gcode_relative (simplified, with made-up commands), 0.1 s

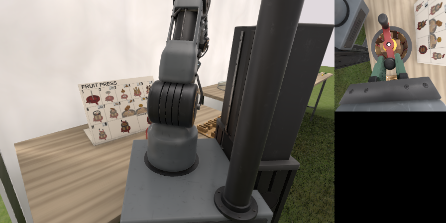R -15 -380 313, 47 35 -81, 59 -81 0, 24. Base. Camera 120 448 500, -9 -92 -38, -100 8 3

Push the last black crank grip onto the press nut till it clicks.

G91 G1 X-0.6 Y-0.2 Z-0.3 A-0.3 B-0.1 C0.2 S14.2
